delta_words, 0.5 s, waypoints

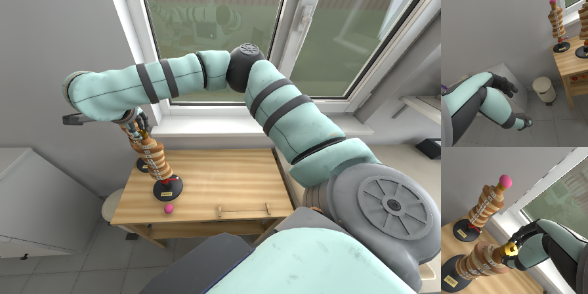R -234 317 337, 0 100 0, -8 0 100, 23, tips 13 22 105, 19 58 106, 3 57 105. L -527 277 -181, 17 98 11, 54 0 -84, 51, tips 12 -7 104, 18 -71 105, 3 -71 105. Base. Head -33 45. Camera 683, 2 74 67, 100 -3 0

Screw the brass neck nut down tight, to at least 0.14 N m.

R right 0 ccw 44 open 12t499493500i500505500m500505500 L right 1 tipaway 0 open 1t500501500i500500500m500500500 B500500500
